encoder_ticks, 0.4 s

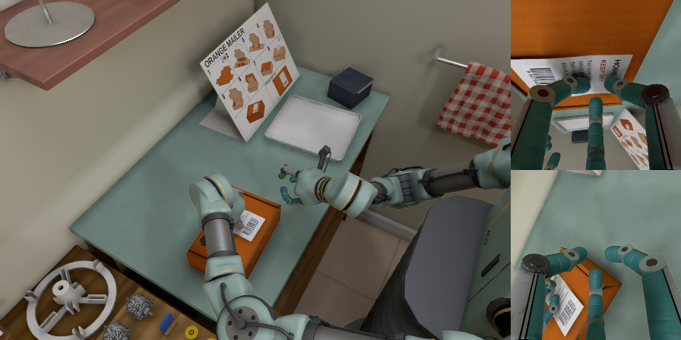R joints 34 10 -49 121 44 -152 -75, 529 -115 137, 74 -29 -60, -64 -4 -77, 25, tips 0 -20 146, 18 10 147, -18 10 147. L joints 72 18 -76 69 -119 81 55, 617 15 94, 11 -43 -90, 85 51 -13, 20, tips 0 20 147, 15 -8 146, -16 -9 147. Torso joints 408. Base. Camera 277 467 933, 33 -55 -76, -86 -51 -1
2432,2160,1487,3421,2550,322,1197,25,0,-20,146,18,10,147,-18,10,147,2869,2255,1183,2829,691,2964,2676,20,0,20,147,15,-8,146,-16,-9,147,408,0,0,2048

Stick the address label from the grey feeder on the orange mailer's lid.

2433,2186,1506,3438,2565,329,1184,25,0,-20,146,18,11,147,-19,10,147,2861,2253,1180,2819,691,2962,2671,42,0,27,149,38,-18,152,-16,-9,147,408,0,0,2048
